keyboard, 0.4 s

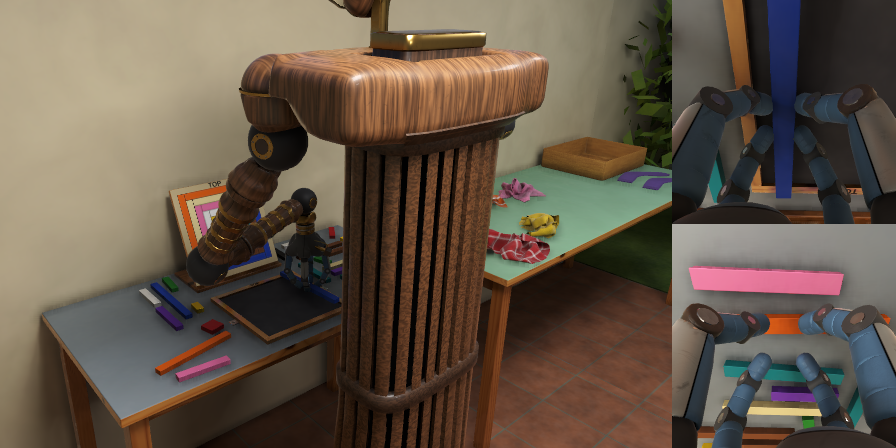R 171 852 1807, 0 100 0, -100 0 6, 48, tips 0 -34 179, 34 0 178, 0 34 178, -34 0 178. L -79 870 1701, 5 100 -2, -8 -2 -100, 35, tips 0 27 178, 27 -1 178, 1 -27 178, -27 0 179. Base. Camera 1715, 1 36 93, 100 -1 0

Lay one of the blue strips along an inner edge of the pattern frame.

R> x1 L> a3 f12 w4 k1 x15 thumb 0 2 1 index 2 -2 2 middle 2 -3 2 ring -2 1 1
